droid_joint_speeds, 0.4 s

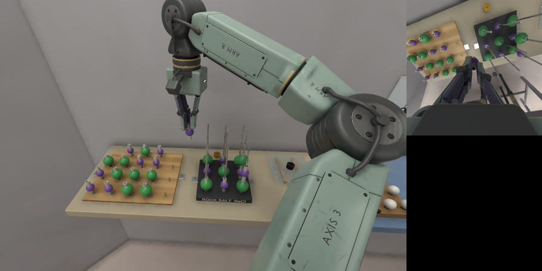R joints 41 116 -68 91 -62 109 -105, 682 88 230, 0 0 -100, -26 -97 0, 9. Torso joints 605. Camera 243 8 501, 81 8 -58, 9 -100 0

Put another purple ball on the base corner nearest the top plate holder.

[0.21, -0.01, 0.05, -0.39, -0.14, 0.22, -0.56, 0.93, 0.000]
